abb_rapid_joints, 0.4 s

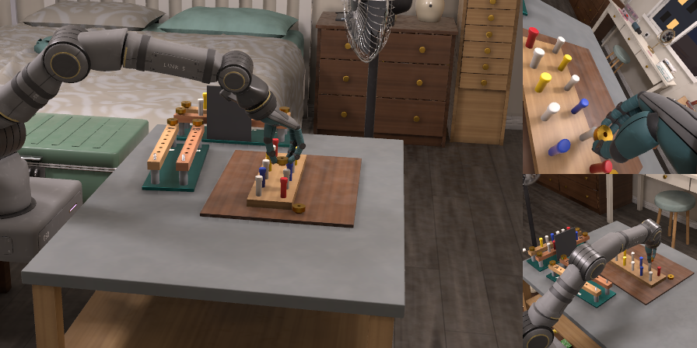R joints 16 40 27 64 1 46 -31, 642 66 93, 0 1 -100, 86 51 0, 19, tips 13 24 104, 18 56 105, 3 55 105. Torso joints 365. Base. Camera 834 -1588 662, -13 93 -34, 99 15 2
MoveAbsJ [15.8,40.0,26.8,64.4,1.4,45.7,-30.7], vmax, fine, tool0;
g_MoveTo 19.1;
Set_thumb [12.9,23.5,104.4];
Set_index [17.5,55.5,105.2];
Set_middle [3.4,55.1,104.8];
Set_torso [364.7];
Set_base [0.0,0.0,0.0];

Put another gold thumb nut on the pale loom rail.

MoveAbsJ [31.9,31.0,40.6,82.1,11.7,49.3,-56.0], vmax, fine, tool0;
g_MoveTo 4.1;
Set_thumb [13.8,32.2,102.4];
Set_index [17.9,49.2,103.5];
Set_middle [3.5,53.2,104.3];
Set_base [-0.1,0.0,0.0];
